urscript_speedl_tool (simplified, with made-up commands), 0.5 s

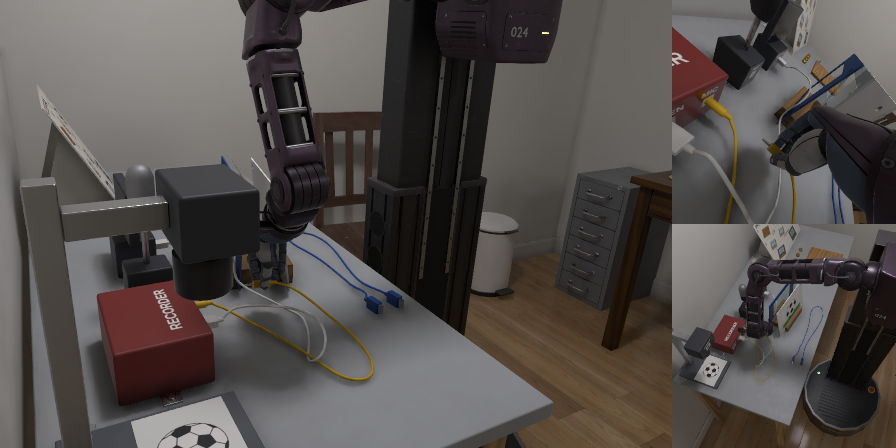R -100 378 760, -2 100 -1, -48 0 88, 6, tips 13 29 104, 18 48 105, 3 48 105, -11 42 102, -23 44 92. Base. Camera 445, 1 35 94, 100 -4 0

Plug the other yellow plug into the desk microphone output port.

speedl(in_tool([0.008, 0.007, 0.006, 0.01, 0.01, -0.03]), a=5)
rq_move(255)
set_thumb([0.000, 0.000, 0.000])
set_index([0.000, 0.000, 0.000])
set_middle([0.000, 0.000, 0.000])
set_ring([0.000, 0.000, 0.000])
set_little([0.000, 0.000, 0.000])
set_base([0.000, 0.000, 0.000])
